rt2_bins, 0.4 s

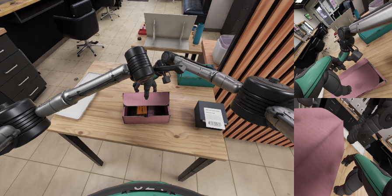R 556 16 67, 2 0 -100, 4 100 0, 72, tips 15 3 124, 24 90 125, 6 91 125, -10 40 66, -21 40 59. L 449 11 199, 2 -1 -100, -100 -5 -2, 60, tips 15 -9 125, 21 -83 125, 4 -84 125, -12 -85 122, -27 -86 109. Base. Head 1 48. Camera 96 2 570, 64 1 -77, 2 -100 0

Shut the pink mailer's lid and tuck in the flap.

0 125 128 128 128 128 127 61 128 128 128 128 128 128 128 128 128 128 128 128 128 128 128 124 128 121 126 164 126 107 128 128 128 128 129 128 128 128 128 128 130 128 128 130 128 128 128 128 128 128
